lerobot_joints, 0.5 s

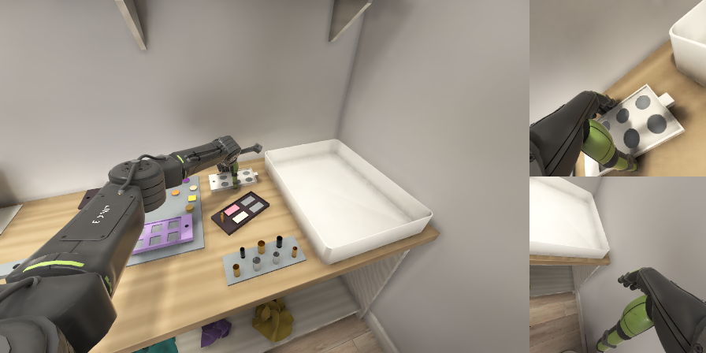R joints 88 82 -60 134 -100 87 -130, 378 -304 242, 0 0 -100, 100 0 0, 96, tips 15 -12 123, 21 106 124, 4 106 125, -13 107 122, -28 104 102. L joints 80 36 -93 45 58 -56 63, 681 417 15, 0 -1 -100, -76 -65 0, 95, tips 15 8 124, 21 -103 125, 4 -102 125, -13 -102 121, -27 -98 106. Torso joints 344. Base. Camera 101 33 547, 73 31 -61, 39 -92 0
{"right_j1.pos": 87.9, "right_j2.pos": 82.1, "right_j3.pos": -59.7, "right_j4.pos": 133.7, "right_j5.pos": -99.6, "right_j6.pos": 87.2, "right_j7.pos": -129.5, "right_grip.pos": 100, "right_thumb_x.pos": 14.9, "right_thumb_y.pos": -12.0, "right_thumb_z.pos": 123.1, "right_index_x.pos": 21.1, "right_index_y.pos": 105.7, "right_index_z.pos": 124.2, "right_middle_x.pos": 4.0, "right_middle_y.pos": 106.3, "right_middle_z.pos": 125.3, "right_ring_x.pos": -12.5, "right_ring_y.pos": 106.7, "right_ring_z.pos": 121.6, "right_little_x.pos": -28.1, "right_little_y.pos": 104.4, "right_little_z.pos": 102.2, "left_j1.pos": 79.7, "left_j2.pos": 35.8, "left_j3.pos": -93.2, "left_j4.pos": 44.8, "left_j5.pos": 57.7, "left_j6.pos": -56.0, "left_j7.pos": 63.1, "left_grip.pos": 99, "left_thumb_x.pos": 14.8, "left_thumb_y.pos": 7.6, "left_thumb_z.pos": 123.6, "left_index_x.pos": 20.9, "left_index_y.pos": -102.5, "left_index_z.pos": 124.9, "left_middle_x.pos": 3.8, "left_middle_y.pos": -101.5, "left_middle_z.pos": 125.2, "left_ring_x.pos": -12.5, "left_ring_y.pos": -101.8, "left_ring_z.pos": 121.3, "left_little_x.pos": -27.4, "left_little_y.pos": -97.5, "left_little_z.pos": 105.8, "t1.pos": 344.4, "forward.pos": 0.0, "left.pos": 0.0, "turn_left.pos": 0.0}

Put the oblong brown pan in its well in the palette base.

{"right_j1.pos": 87.9, "right_j2.pos": 82.2, "right_j3.pos": -59.7, "right_j4.pos": 133.8, "right_j5.pos": -99.6, "right_j6.pos": 87.2, "right_j7.pos": -129.5, "right_grip.pos": 100, "right_thumb_x.pos": 14.9, "right_thumb_y.pos": -12.0, "right_thumb_z.pos": 123.1, "right_index_x.pos": 21.1, "right_index_y.pos": 105.6, "right_index_z.pos": 124.2, "right_middle_x.pos": 3.9, "right_middle_y.pos": 106.3, "right_middle_z.pos": 125.3, "right_ring_x.pos": -12.6, "right_ring_y.pos": 106.7, "right_ring_z.pos": 121.6, "right_little_x.pos": -28.2, "right_little_y.pos": 104.3, "right_little_z.pos": 102.2, "left_j1.pos": 81.5, "left_j2.pos": 36.9, "left_j3.pos": -92.4, "left_j4.pos": 46.8, "left_j5.pos": 58.1, "left_j6.pos": -58.4, "left_j7.pos": 62.2, "left_grip.pos": 100, "left_thumb_x.pos": 15.5, "left_thumb_y.pos": 17.1, "left_thumb_z.pos": 120.5, "left_index_x.pos": 20.9, "left_index_y.pos": -111.1, "left_index_z.pos": 121.4, "left_middle_x.pos": 3.7, "left_middle_y.pos": -111.6, "left_middle_z.pos": 122.9, "left_ring_x.pos": -12.6, "left_ring_y.pos": -110.9, "left_ring_z.pos": 119.1, "left_little_x.pos": -28.4, "left_little_y.pos": -108.2, "left_little_z.pos": 99.7, "t1.pos": 344.4, "forward.pos": -0.1, "left.pos": 0.1, "turn_left.pos": 0.0}
